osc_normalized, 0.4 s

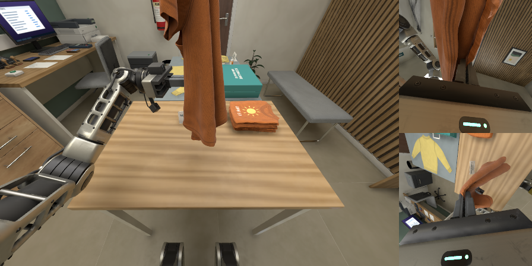R 436 8 527, 49 9 -87, -78 -40 -48, 3. L 481 20 289, -17 -98 8, 99 -17 0, 3. Base. Head 0 46. Camera 121 0 452, 70 0 -72, 0 -100 0

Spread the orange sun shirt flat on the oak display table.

[0.012, -0.037, -0.009, -0.168, -0.040, 0.269, 1.00, 0.003, 0.126, 0.027, 0.204, -0.041, 0.148, 1.00, 0.000, 0.000, 0.000, 0.000, 0.000]
